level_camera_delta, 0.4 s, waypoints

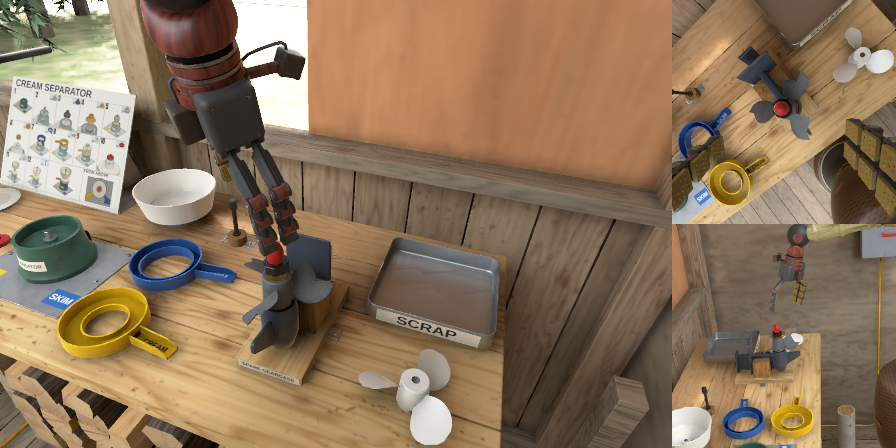R -95 271 437, 10 96 25, 54 15 -83, 132. Camera 579, 1 55 83, 100 -3 0

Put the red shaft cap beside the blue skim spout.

R510530530476500511454
